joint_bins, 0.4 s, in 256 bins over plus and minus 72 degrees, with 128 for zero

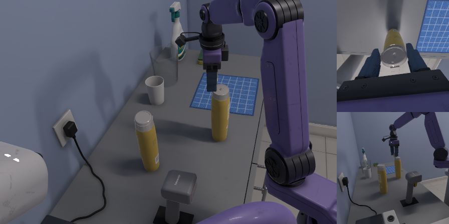R joints -24 30 17 97 -1 66 115, 486 18 239, 0 -1 -100, 86 -51 1, 56. Camera -153 422 780, 70 -28 -66, -43 -90 -8

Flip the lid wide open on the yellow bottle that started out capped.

123 123 137 117 110 141 144 84
